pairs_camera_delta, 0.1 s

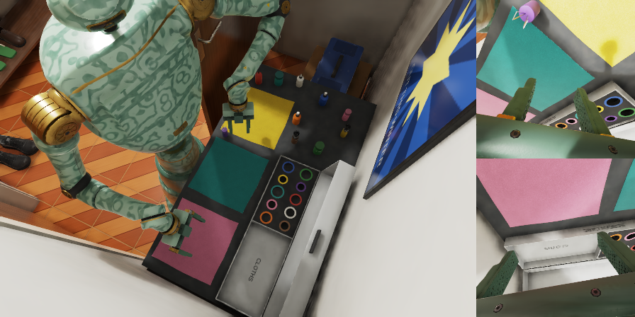R -146 266 1125, 49 46 74, 33 -88 33, 110. L 5 -110 1278, 5 64 77, 100 -5 -2, 54. Base. Camera 1299, -5 -36 -93

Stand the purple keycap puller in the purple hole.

R: position x=+0 y=+0 z=+1 | L: position x=-21 y=-12 z=+14 rotation rx=+0.1 ry=+0.4 rz=+1.1
